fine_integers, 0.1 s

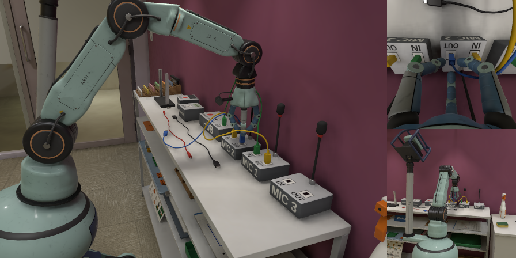R 538 -14 101, 6 6 -100, 47 88 8, 27, tips 0 -22 146, 19 10 146, -18 10 146. Base. Camera 113 -781 424, 29 89 -35, 95 -31 0
53798,-1403,10087,7585,29979,1132,2684,0,-2195,14642,1858,1041,14635,-1835,1022,14623,0,0,0

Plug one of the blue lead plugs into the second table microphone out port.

53706,-1374,10204,7888,29994,818,2781,0,-2189,14613,1853,1100,14627,-1861,1047,14636,-9,-6,1
